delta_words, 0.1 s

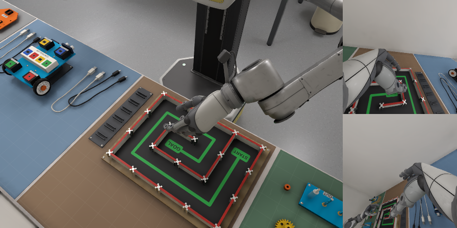R -375 397 752, 71 19 -68, -70 10 -71, 104, tips 9 -10 133, 25 112 135, 7 113 135, -11 113 131. L -6 578 387, -65 67 36, 48 0 88, 31, tips 13 -18 134, 16 -83 135, 7 -47 80, -11 -44 71. Base. Camera 739, -2 82 56, 100 2 0

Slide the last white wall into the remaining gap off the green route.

done
